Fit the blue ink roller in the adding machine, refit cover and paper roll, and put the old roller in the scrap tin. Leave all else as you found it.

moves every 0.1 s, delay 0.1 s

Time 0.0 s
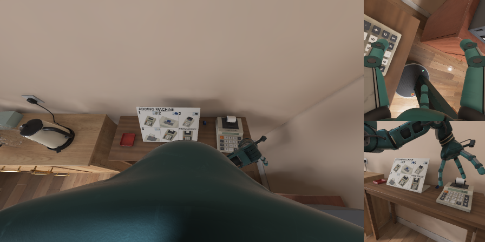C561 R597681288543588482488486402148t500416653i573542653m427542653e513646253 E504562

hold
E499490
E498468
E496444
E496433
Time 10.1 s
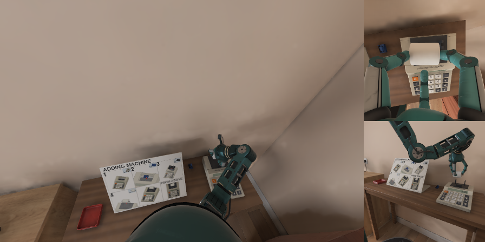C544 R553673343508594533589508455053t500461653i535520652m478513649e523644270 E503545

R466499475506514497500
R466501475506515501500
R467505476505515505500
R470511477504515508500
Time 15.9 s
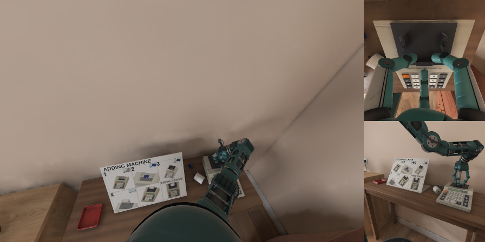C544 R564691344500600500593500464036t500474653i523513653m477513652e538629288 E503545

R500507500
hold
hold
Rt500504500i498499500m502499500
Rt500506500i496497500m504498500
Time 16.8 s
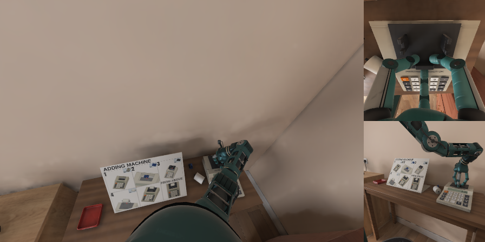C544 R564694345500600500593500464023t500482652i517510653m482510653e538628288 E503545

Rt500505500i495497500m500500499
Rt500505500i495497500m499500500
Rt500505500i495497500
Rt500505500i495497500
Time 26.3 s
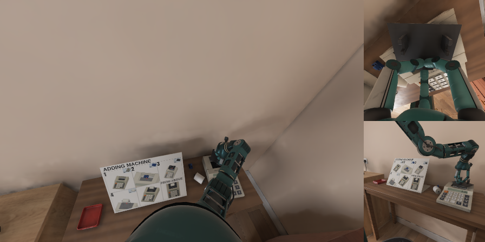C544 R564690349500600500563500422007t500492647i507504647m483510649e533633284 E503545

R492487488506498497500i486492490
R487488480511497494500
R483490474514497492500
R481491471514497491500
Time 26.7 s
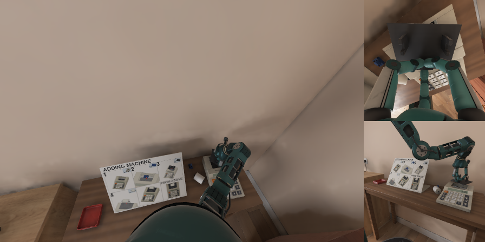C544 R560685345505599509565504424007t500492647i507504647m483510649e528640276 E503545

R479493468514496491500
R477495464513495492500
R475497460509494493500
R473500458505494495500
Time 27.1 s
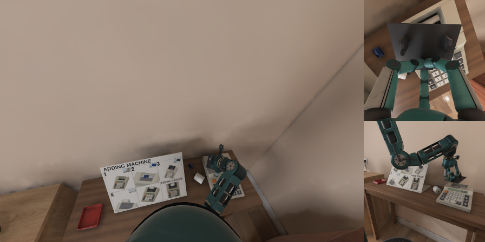C544 R552681332517594531570511430007t500492647i507504647m483510649e512650256 E503545

R472503457502494496500
R472506457500493497500
R473508458497493499500
R475511461493493502500
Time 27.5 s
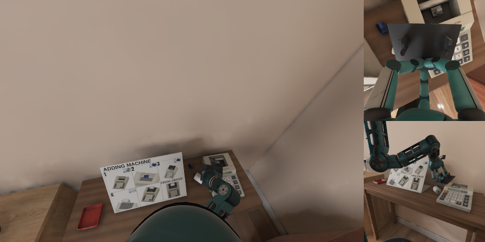C544 R540682313520591537578509437007t500492647i506504647m483510649e496652239 E503545

R479513467488493505500
R483516473486494506500
R485523477486493506500
R486530479488493506500
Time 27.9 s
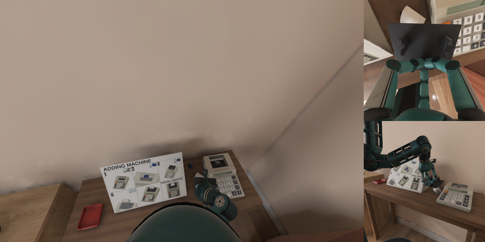C544 R531688298512596526583505445007t500492647i507504647m483510649e489651234 E503545

R490533486489497505500
R493533492488502503500
R497527498488505502500
R499519501490505502500
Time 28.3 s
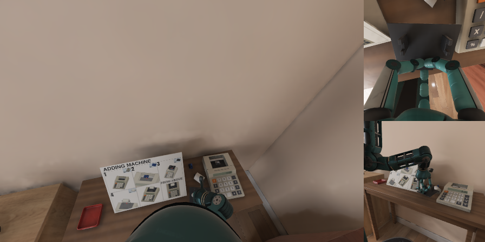C544 R526702291504600508585501448007t500492647i507504647m483510649e490651233 E503545

R500513502494504501500
R500510501i487492490
R499506499t500502498i493496494m514492493
Rt500490503i506503501m503498499
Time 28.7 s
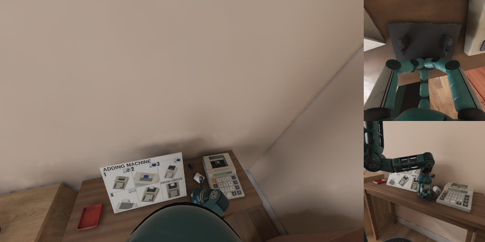C544 R525709291502600498582497443007t500492647i507504647m483510649e492652235 E503545

Rt500482505i516509505m494504503
R500501500t500481505i518510505m492505503
Rt500488503i516509504m491505503
Ri507504501m496502501
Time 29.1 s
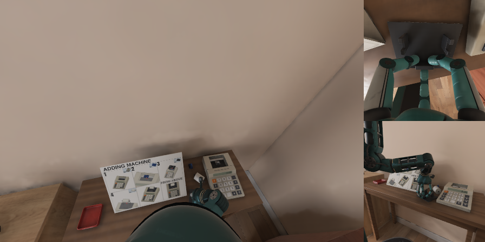C544 R525709291503600498582497443033t500476651i521512652m478513652e492652235 E503545

Rt500494503i501501501
Rt500494502
Rt500494502
Rt500494502
Rt500494502
hold
R500501500t500494502
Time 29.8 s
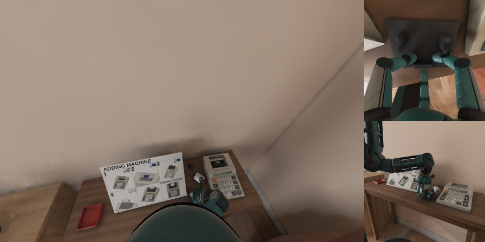C544 R525709291502600499582497443040t500473652i525514653m475514652e492652235 E503545

R500495500
R499488501
R500480502501500499500t500501500
R502474503503501499500t500504499
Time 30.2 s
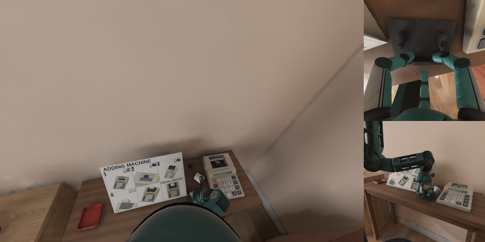C544 R525705291503600499582497443044t500467654i525514653m475514652e492652234 E503545

R505471507508502497500
R509471513513503495500t500504499i497498500m502499500
R513476518515503494500t500506500i495497500m507496500
R515482522516503493500t500506500i495497500m509495500
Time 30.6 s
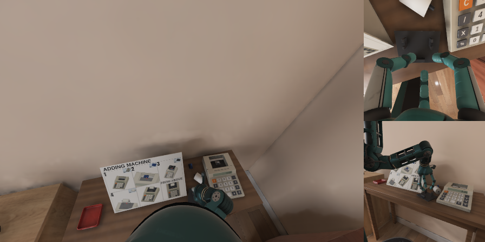C544 R529692297510598516580502440036t500473653i522513653m477513652e491651234 E503545

R518487527516503493500t500506500i495497500m504497500
R520490531514504494500t500506500i495497500m504498500
R524493536509506497500t500506498i492495497m507496497
R528495541505506500500t500502500i498499500m501499500
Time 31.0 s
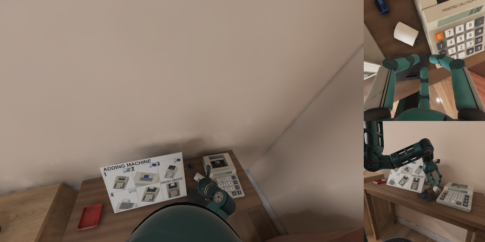C544 R537687309518593532577507437023t500480653i517510653m483510653e492652235 E503545

R530497544502506502500
R529499544499506503500t500500501i502501501m498501501
R526500540494506505500
R523500536489505507500
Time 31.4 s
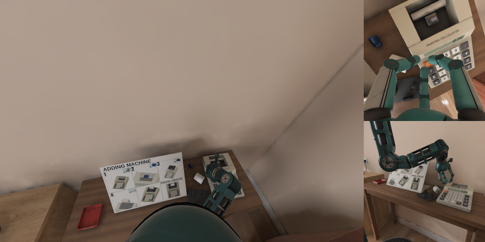C544 R549687327518593531570510430020t500482653i516509653m484509652e505652248 E503545

R521500532486504509500
R520501530486503509500
R520502530487503508500
R519504529488503507500
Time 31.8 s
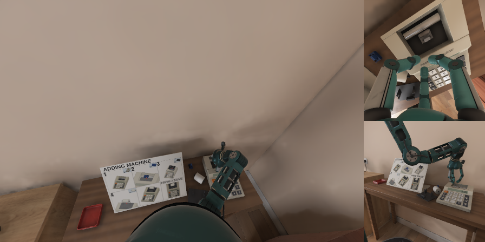C544 R558687341507599510565504424020t500482653i516509653m484509652e522645269 E503545

R514505522492502505500
R509507515497501503500
R504505507
hold
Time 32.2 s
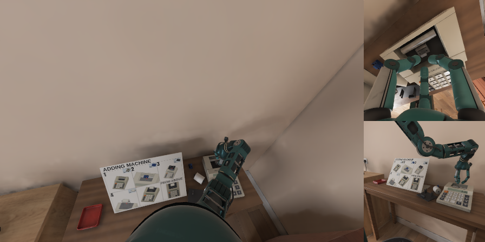C544 R563690349500600500563500422020t500482653i516509653m484509652e533634284 E503545

R500500499
hold
R500501500
R500505501
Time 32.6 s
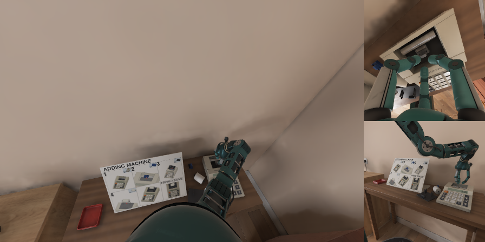C544 R564690349500600500563500422020t500482653i516509653m484509652e533634284 E503545

R500510501
R500512500
R499512500
R500512500500501500500
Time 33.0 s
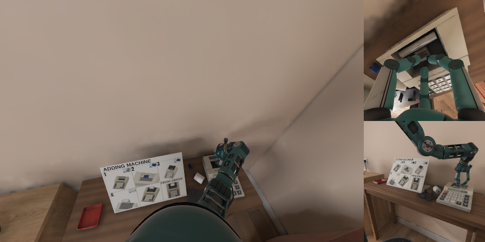C544 R564694350500600500563500422020t500482653i516509653m484509652e533633284 E503545

R500512500
R500511500
R500509500
R500505501
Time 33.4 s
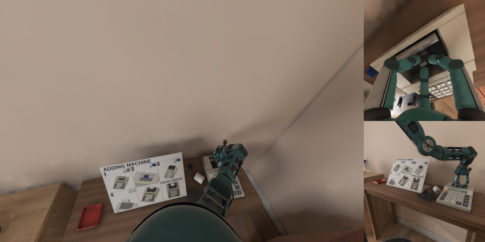C544 R564699350500600500562500422020t500482653i516509653m485509652e534633285 E503545

hold
hold
Rt500503500i498499500m501500501
Rt500506500i495497500m503498501
Rt500506500
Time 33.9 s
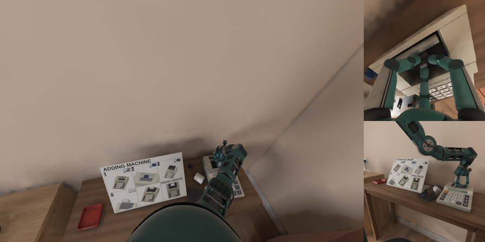C544 R564700350500600500562500422019t500483653i516509653m485509652e534633285 E503545

Rt500506500i495497500m505497500
R500500500t500506500i495497500m505497500
Rt500501499i495497499m501499499
Rt500505497i495497497m507496496
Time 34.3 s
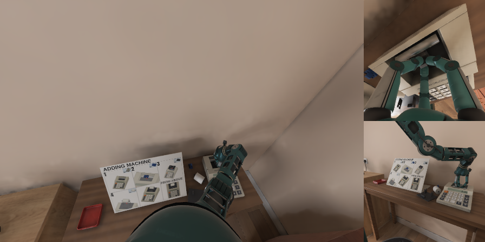C544 R564700350500600500562500422008t500489654i511506653m488507654e534633285 E503545

Rt500512493i486492491m516491490
Rt500516492i483490488m519489488
hold
Rt500514492
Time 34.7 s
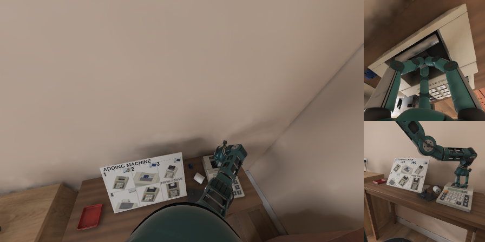C544 R564700350500600500562500422005t500490652i509505652m489506653e534633285 E503545

R499497500
R499495500
R500493500
R500492500
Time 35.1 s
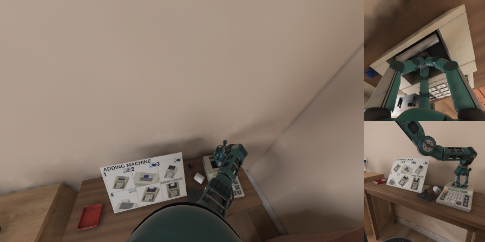C544 R563698350500600500563500422005t500491652i508505652m489506653e534633285 E503545

R500490500
R500490499
R500493499
hold
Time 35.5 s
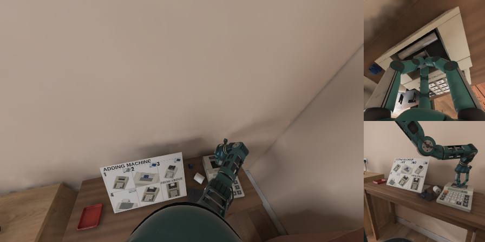C544 R563695350500600500562500422005t500491652i508505652m489506653e533633284 E503545

hold
hold
R500493501
R499485500
R494482495502498499500
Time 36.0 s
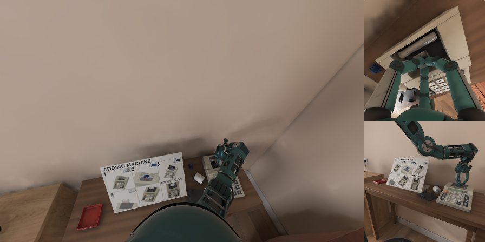C544 R563692350500600500563500422005t500491652i508505652m489506653e533634284 E503545

R488483489505496498500
R480483482509494496500t500514492i484491489m519488487
R473484476512493494500t500516491i481489487m521487485
R468486471513493492500t500518489i479488485m523486483
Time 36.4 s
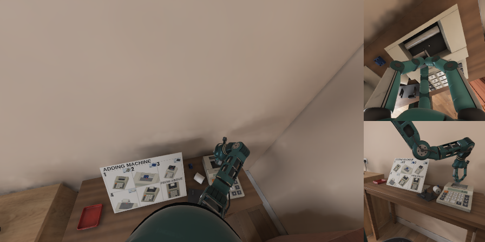C544 R559686346503600508567504426005t500491652i508505652m489506653e528640277 E503545

R466487469513493492500t500519488i478488484m524485482
R464488467511492493500t500519489m524485483
R462489465508492493500m524485483
R461490465504492495500
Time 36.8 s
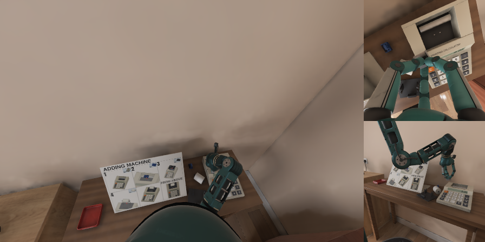C544 R545679333513595528575509435004t500491652i508505652m489506652e512650258 E503545

R461491465500492498500
R460491467497491500500
R459492470495490502500m524485483
R457494472494489503500m524485483
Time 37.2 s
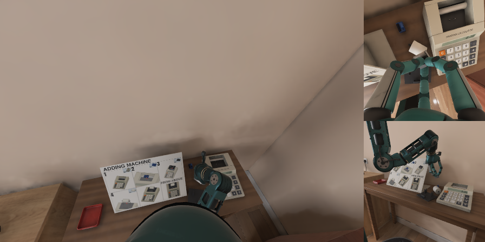C544 R525674317513594531584506446004t500491652i508505652m489506652e498652240 E503545

R455495475494487504500m524485483
R453496479494486505500m524485483
R452497482494486506500m524485483
R451498484495486507500m524485483
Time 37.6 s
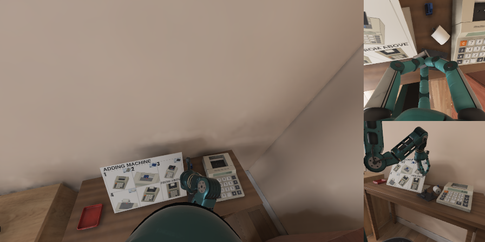C544 R508672307504596526592507460004t500491652i508505652m489506652e496652235 E503545

R450498486495486508500m524485483
R449499487495487508500m524485483
R449500488496488508500i479488485m524484483
R449500489497489508500t499519489m524484483
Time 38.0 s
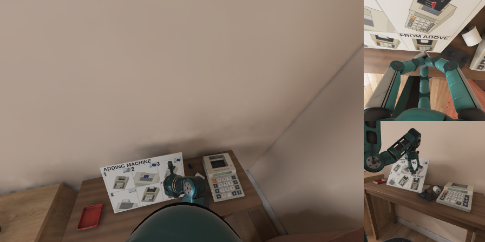C544 R483671299489598518597514481004t500491652i508505652m490506652e498651230 E503545

R448501489498490507500t499519489m523484483
R448502489498491506500t499519489m523484482
R448502488499492506500t499519489m523484482
R448503488499493505500t499519489m523484482
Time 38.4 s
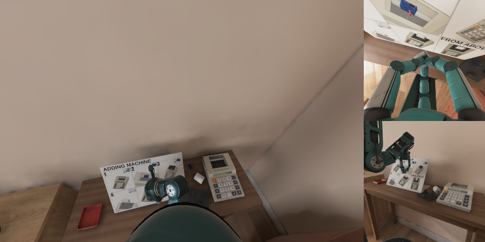C544 R464672295480597513598521493004t500491652i508505652m490506652e502651229 E503545

R448505486500494504500t499519489m523484483
R449506486501494504500t499519489m523484483
R449507485501494505500t499519489m523484483
R449508484501494505500t499519489m523484482
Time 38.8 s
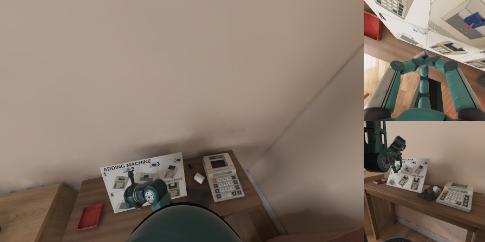C544 R439674288473596510596526503004t500491652i508505652m490506652e506652235 E503545

R450510484502494504500t499519489m523484482
R450512485502495504500t499519489m523484482
R450514486502495503500t499519489m523484482
R449516489502495502500t499519489m523484482
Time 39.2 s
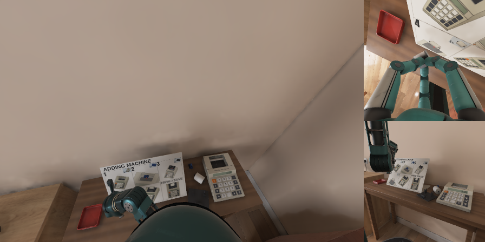C544 R420677282469594510595530511004t500491652i508505652m490506652e503652240 E503545

R449517491501495502500t499519489m523484482
R450519494501496501500t499519489m523484482
R451522498501496500500t499519489m523484482
R453525501501496500500t499519489m523484482
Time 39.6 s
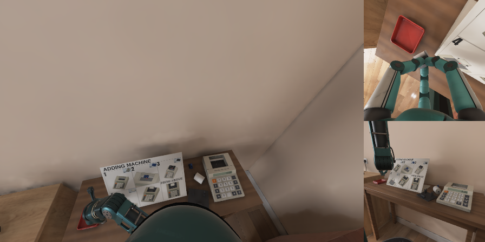C544 R396686277467594510593531519004t500491652i508505652m490506652e488651248 E503545

R457527502501496501500t499519489m523484482
R467527503501497502500t499519489m523484482
R478526503502498503500t499519489m523484482
R489522502t499519489m523483482
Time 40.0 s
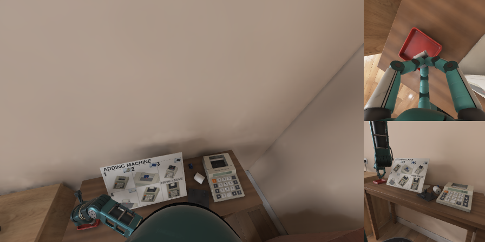C544 R382696278466594510592531524004t500491652i508505652m490506652e478649251 E503545

R497519501t499519489m523483482
R499516501t499519489m523483482
R500514501t499519489m523483482
R500508500t499519489m523483482
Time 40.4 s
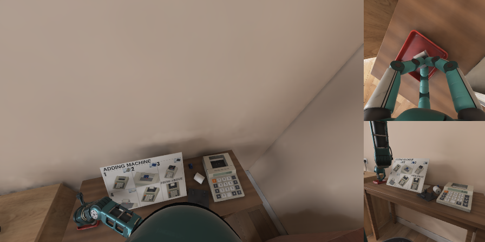C544 R378705279465593511591532525004t500491652i508505652m490506652e475648252 E503545

Rt499519489m523483482
Rt499519489m523483482
Rt499519489m523483482
R500501500t499519489m523483482
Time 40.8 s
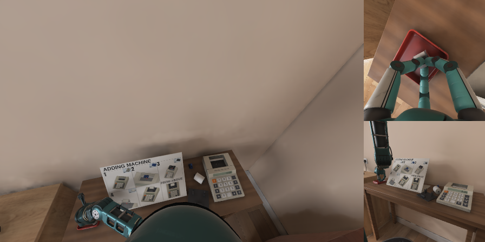C544 R378707279464593511591532525004t500491652i508505652m490506652e475648252 E503545

Rt499519489m523483482
Rt499510495i489494493m512491492
Rt500499500i499500500m501500500
Ri501500500m499500500
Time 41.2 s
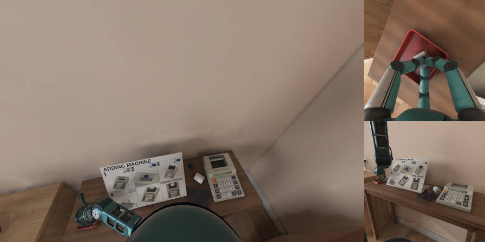C544 R378707279464593511591532525005t500490652i509505652m489506653e475648252 E503545

Rt500499500i501501500m499501500
Rt500499499i501501499m499501499
Rt500498499i502501499m498501499
Rt500490500i508505500m493504500
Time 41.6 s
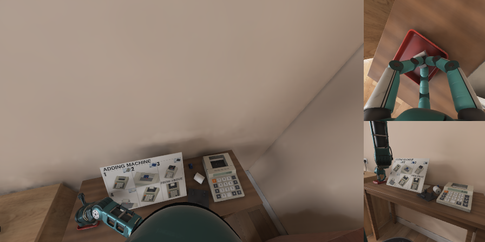C544 R378707279464593511591532525009t500488652i510506652m487507653e475648252 E503545

Rt500489500i507504501m493504500
Rt500494500m496502500
Rt500499500
hold
